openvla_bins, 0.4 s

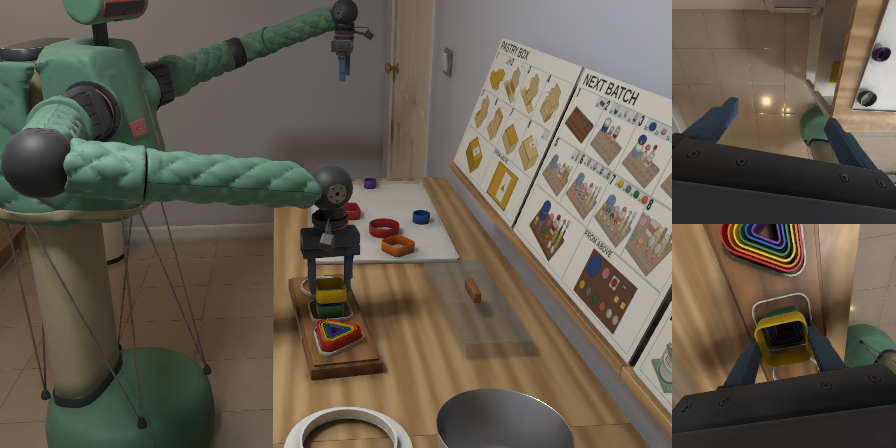R -12 123 1329, 0 93 38, -98 7 -17, 58. L 30 -518 2306, 0 93 38, -14 37 -92, 110. Base. Camera 704, 0 -93 -38

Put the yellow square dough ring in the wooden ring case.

128 129 127 128 128 128 113 128 128 128 128 128 128 255 128 128 128
